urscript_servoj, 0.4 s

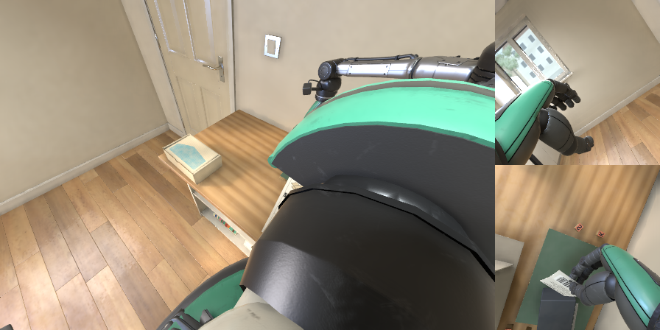R joints 66 120 -83 98 100 -79 -5, 144 -610 1020, -65 19 -74, 70 -23 -68, 0, tips 15 41 123, 23 53 124, 6 53 125, -10 43 56, -22 42 51. L joints -5 51 -18 116 -22 -26 70, 516 252 953, 64 -7 -77, -76 10 -64, 62, tips 15 -9 124, 21 -85 125, 4 -85 126, -12 -86 121, -28 -88 110. Torso joints 346. Base. Head -52 47. Camera 65 -63 1402, 39 -54 -75, -79 -62 3
servoj([1.1585, 2.0949, -1.4495, 1.7081, 1.7394, -1.3718, -0.0939]) # right
rq_move(255) # right
set_thumb([0.015, 0.041, 0.123]) # right
set_index([0.023, 0.053, 0.124]) # right
set_middle([0.006, 0.053, 0.125]) # right
set_ring([-0.010, 0.043, 0.056]) # right
set_little([-0.022, 0.042, 0.051]) # right
servoj([-0.0893, 0.8910, -0.3223, 2.0161, -0.3900, -0.4499, 1.2138]) # left
rq_move(91) # left
set_thumb([0.015, -0.009, 0.124]) # left
set_index([0.021, -0.085, 0.125]) # left
set_middle([0.004, -0.085, 0.126]) # left
set_ring([-0.012, -0.086, 0.121]) # left
set_little([-0.028, -0.088, 0.110]) # left
set_torso([0.346])
set_base([0.000, 0.000, 0.0000])
set_head([-0.9063, 0.8195])

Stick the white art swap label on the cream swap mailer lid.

servoj([1.1602, 1.8833, -1.3372, 1.7933, 1.6213, -1.4637, -0.3113]) # right
set_thumb([0.015, 0.049, 0.120]) # right
set_index([0.022, 0.050, 0.123]) # right
set_middle([0.006, 0.050, 0.123]) # right
set_ring([-0.010, 0.044, 0.055]) # right
servoj([-0.0890, 0.8920, -0.3221, 2.0164, -0.3888, -0.4495, 1.2141]) # left
rq_move(92) # left
set_ring([-0.013, -0.086, 0.122]) # left
set_base([0.000, 0.000, 0.0004])
